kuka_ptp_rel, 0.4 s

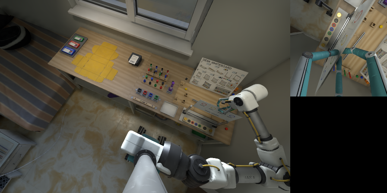R joints 64 71 -54 123 90 -103 51, 464 -355 385, 0 4 -100, 100 -2 0, 6, tips 0 -5 200, 10 7 200, -10 7 200. Torso joints 500. Base. Camera 26 12 1254, 33 16 -93, 42 -91 -1

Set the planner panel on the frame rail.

PTP_REL {A1 -0.38, A2 -0.03, A3 -0.23, A4 0.00, A5 -0.44, A6 0.43, A7 -0.05}
GRIP(4.7)
